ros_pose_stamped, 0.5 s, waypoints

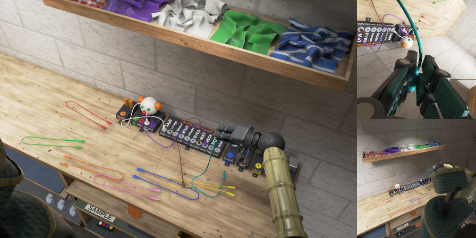R 701 -431 1255, 36 80 -48, -15 56 81, 11. Camera -117 -545 2249, 63 22 -75, 33 -95 0
pose: {position: {x: 0.7008, y: -0.4306, z: 1.2553}, orientation: {x: 0.022, y: 0.860, z: 0.468, w: 0.200}}
gripper: {position: 0.0113}

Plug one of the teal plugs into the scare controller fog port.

pose: {position: {x: 0.6754, y: -0.4497, z: 1.3780}, orientation: {x: 0.073, y: 0.721, z: 0.653, w: 0.219}}
gripper: {position: 0.0001}
